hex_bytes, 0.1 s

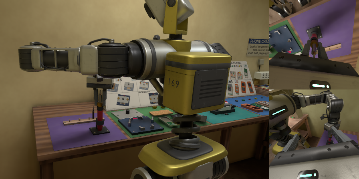R 52 126 1027, -59 23 -78, -81 -8 59, 110. L -142 310 971, 0 100 0, -99 0 12, 25. Base. Camera 452, 1 24 97, 100 -5 0

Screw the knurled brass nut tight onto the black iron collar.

8008008008008008000008008008008048019D8FD9800800800
